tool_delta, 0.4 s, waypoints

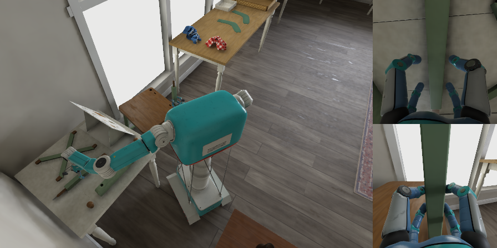R -91 1291 1278, -69 -1 73, 51 70 50, 41, tips 0 -27 122, 28 0 122, 0 28 123, -27 0 122. L -659 1263 603, 0 100 0, -99 0 -14, 73, tips 0 44 124, 43 0 123, 0 -43 123, -43 0 123. Base. Camera 1302, 1 78 62, 100 -1 0

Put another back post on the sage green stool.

R496504499499499500485t500525487i462502475m500460474r538502475 L499501520499499500499t500500500i500500500m500500500r500500500 B500500500
